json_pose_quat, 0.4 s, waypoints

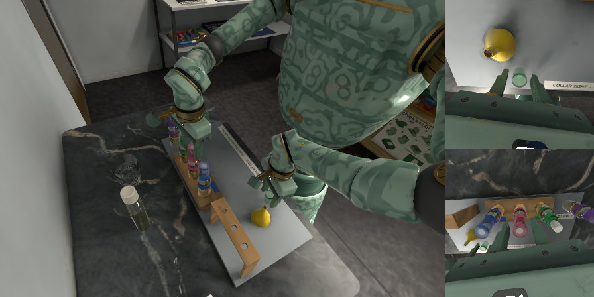R 506 -15 155, 0 0 -100, 19 -98 0, 43. L 334 152 35, 0 0 -100, -16 -99 0, 46. Base. Camera 645 369 607, -35 -57 -74, -88 47 6
{"right": {"position": [0.506, -0.015, 0.155], "rotation": [0.000, 0.995, 0.097, 0.000], "gripper": 0.043}, "left": {"position": [0.334, 0.152, 0.035], "rotation": [0.002, -0.997, 0.080, 0.000], "gripper": 0.046}, "base": [0.000, 0.000, 0.000]}

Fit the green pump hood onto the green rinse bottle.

{"right": {"position": [0.505, -0.014, 0.156], "rotation": [0.000, 0.995, 0.097, 0.001]}, "left": {"position": [0.334, 0.152, 0.036], "rotation": [-0.002, -0.996, 0.084, 0.001], "gripper": 0.016}}
